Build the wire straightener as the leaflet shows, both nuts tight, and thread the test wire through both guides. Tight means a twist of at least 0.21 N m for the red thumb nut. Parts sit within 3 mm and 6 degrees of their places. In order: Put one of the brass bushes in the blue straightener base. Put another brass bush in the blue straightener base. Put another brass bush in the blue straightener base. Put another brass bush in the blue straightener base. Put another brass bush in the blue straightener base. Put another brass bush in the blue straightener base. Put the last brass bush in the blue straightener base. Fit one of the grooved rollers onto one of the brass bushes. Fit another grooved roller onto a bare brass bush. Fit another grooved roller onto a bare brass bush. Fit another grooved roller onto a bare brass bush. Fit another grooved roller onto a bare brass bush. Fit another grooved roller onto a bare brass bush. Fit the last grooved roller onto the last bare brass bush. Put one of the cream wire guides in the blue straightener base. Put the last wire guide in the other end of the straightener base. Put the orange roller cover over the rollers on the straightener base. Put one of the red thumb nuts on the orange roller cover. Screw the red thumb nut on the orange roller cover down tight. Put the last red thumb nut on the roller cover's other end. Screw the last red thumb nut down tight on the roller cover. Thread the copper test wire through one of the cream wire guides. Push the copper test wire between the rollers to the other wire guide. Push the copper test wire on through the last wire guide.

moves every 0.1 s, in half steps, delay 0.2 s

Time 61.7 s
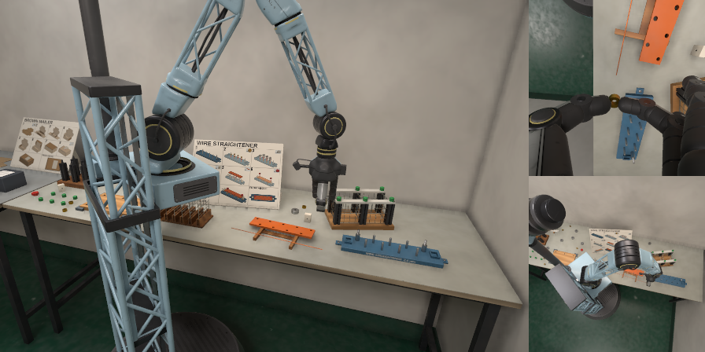C521 R549616488500600500524500597009t500480658i530599675m500512661r470599675e488451480

R602500490
R600500492500498498500
R600500492
R600500490
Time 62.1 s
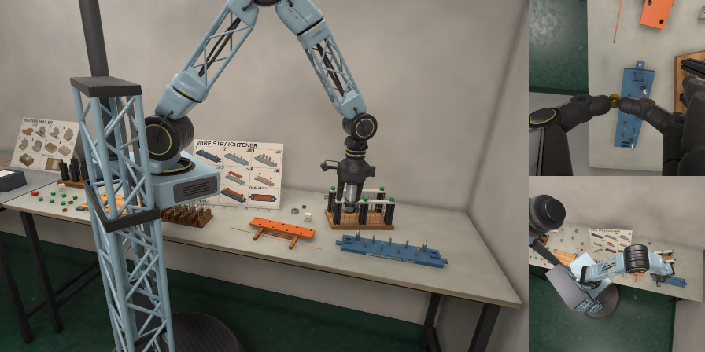C521 R571616486499600500523500597009t500480658i530599675m500512661r470599675e500459478

R602500490500498498500
R602500492
R600500492
R600502490
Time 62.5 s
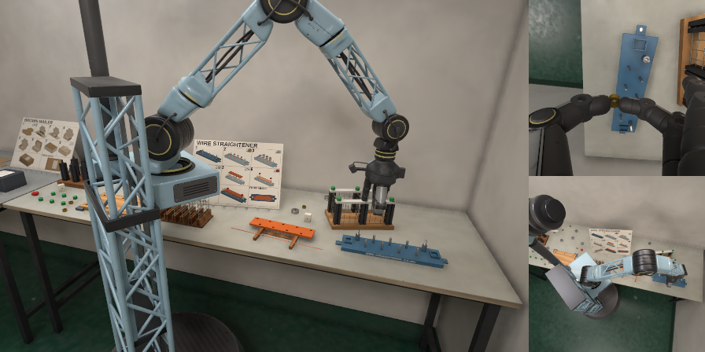C521 R591616484499600500522500598009t500480658i530599675m500512661r470599675e508467477

R598514490500498498500
R592530490
R576554493
R556576494
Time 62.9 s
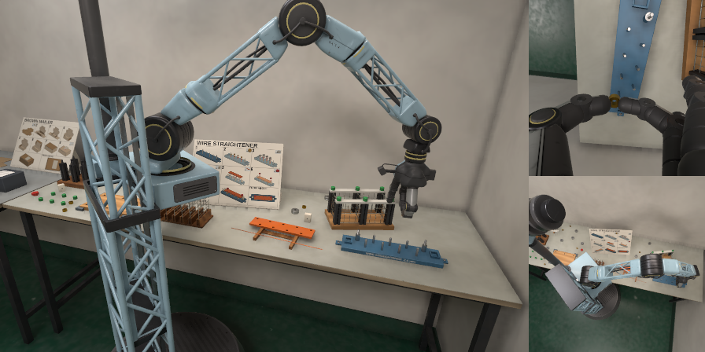C521 R615618482499600500520500598009t500480658i530599675m500512661r470599675e523485475

R536588496498498498500
R518588499
R506572500
R500550500
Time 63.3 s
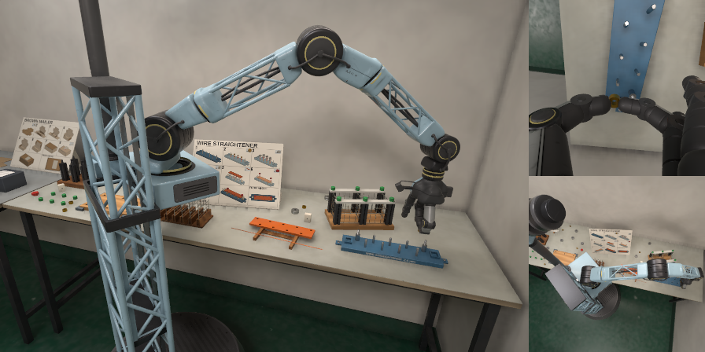C521 R626635481498600500520500598009t500480658i530599675m500512661r470599675e533501476

R500524500
R498508500
hold
hold
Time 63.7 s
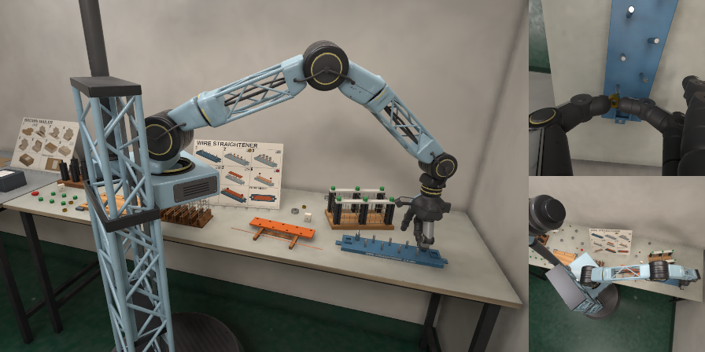C521 R627644481499600500520500598009t500480658i530599675m500512661r470599675e535505476

R498508506
R499516510
R499520508
R500520502
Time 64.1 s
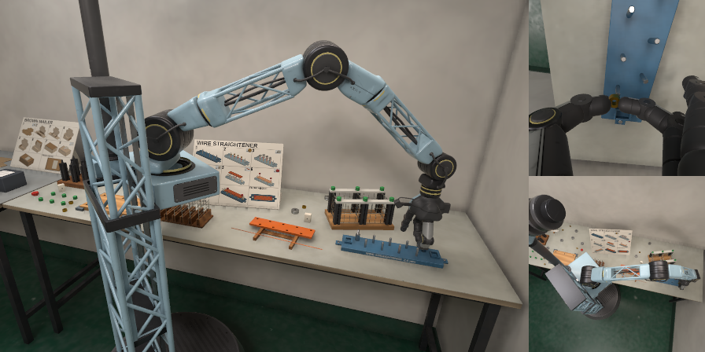C521 R627645482500600500520500598009t500480658i530599675m500512661r470599675e536506476

R500524500
R500530500
R500532500
R500526500502500498500
